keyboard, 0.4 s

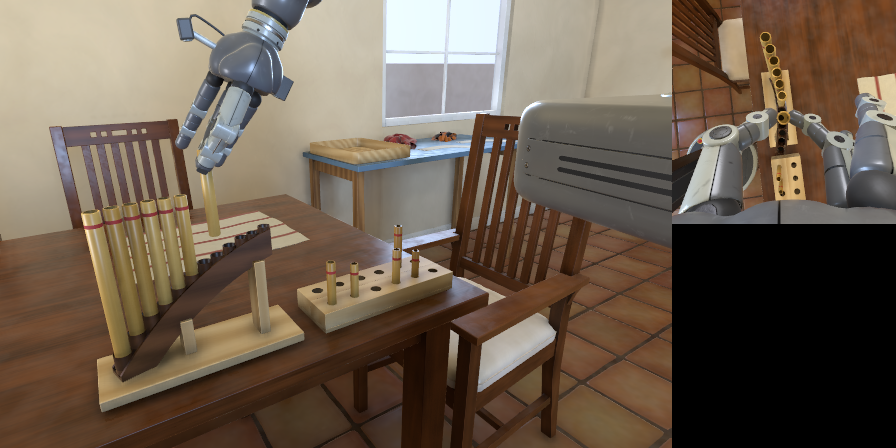R -187 88 582, -48 86 -18, -36 0 93, 11, tips 0 -20 175, 30 100 174, 0 15 178, -30 95 176. Camera 402, -1 32 95, 100 3 0

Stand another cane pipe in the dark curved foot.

> a12 f21 s8 x11
